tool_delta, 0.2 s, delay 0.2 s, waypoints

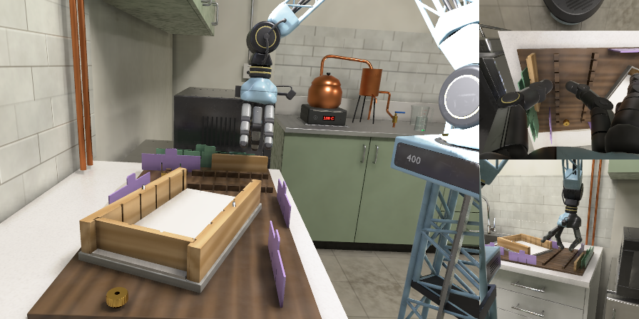R 56 208 966, -1 100 -7, -3 -7 -100, 23, tips 0 -25 175, 30 124 157, 0 22 178, -30 124 157. Camera 331, 2 26 96, 100 -6 0

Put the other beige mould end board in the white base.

R513453506500500497499t500499500i500500500m500501500r500500500
